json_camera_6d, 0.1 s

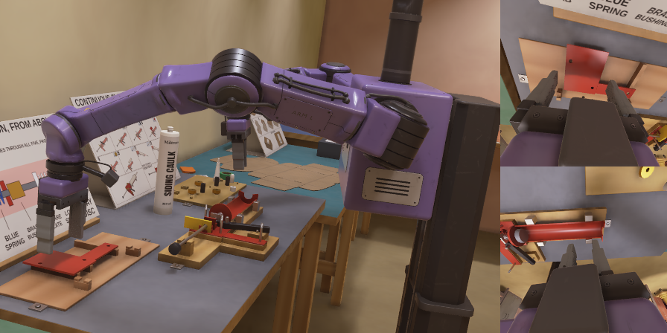R -27 -7 1712, 3 98 19, 15 -19 97, 32. L -358 137 1214, -12 97 21, 28 -17 94, 94. Base. Camera 492, 12 -97 -21
{"right": {"position": [-0.027, -0.007, 1.712], "rotation": [-0.988, 0.000, 0.153, 0.150, -0.189, 0.970], "gripper": 0.032}, "left": {"position": [-0.358, 0.137, 1.214], "rotation": [-0.952, -0.170, 0.253, 0.281, -0.169, 0.945], "gripper": 0.094}, "base": [0.000, 0.000, 0.000]}

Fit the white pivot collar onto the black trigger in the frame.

{"right": {"position": [-0.032, -0.011, 1.778], "rotation": [-0.981, -0.049, 0.189, 0.195, -0.195, 0.961], "gripper": 0.032}, "left": {"position": [-0.358, 0.137, 1.214], "rotation": [-0.952, -0.170, 0.253, 0.281, -0.169, 0.945], "gripper": 0.094}, "base": [0.000, 0.000, 0.000]}
